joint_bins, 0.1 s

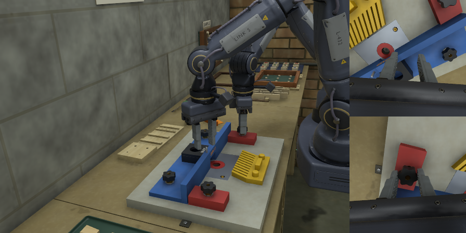R joints -35 48 16 98 -31 56 52, 354 98 75, 0 -1 -100, -32 95 -1, 34. L joints -18 16 -40 105 -10 57 -52, 400 354 131, 0 0 -100, 60 80 0, 36. Torso joints 521. Base. Camera 141 1087 503, 40 -85 -35, -91 -40 -6

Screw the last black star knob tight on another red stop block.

121 127 118 128 137 125 163 46 128 128 128 128 128 128 128 83 128 128 128 128
